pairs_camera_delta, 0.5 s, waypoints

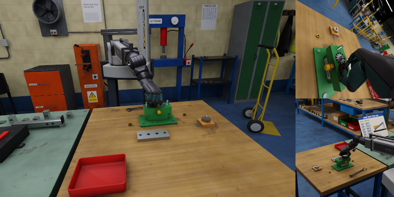R 24 40 778, -10 97 23, 75 22 -62, 0, tips 18 37 104, 19 59 104, 7 32 76, -8 28 69, -16 30 59. Base. Camera 394, -2 -93 -36

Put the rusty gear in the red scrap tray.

position x=-1 y=-21 z=-8 grip=+1 thumb thumb_x=+1 thumb_y=+8 thumb_z=-4 index index_x=+2 index_y=-8 index_z=-4 middle middle_x=+0 middle_y=-1 middle_z=-4 ring ring_x=+0 ring_y=+0 ring_z=-4 little little_x=+0 little_y=+1 little_z=-2 | base forward=+0 left=+0 turn_left=+0.0
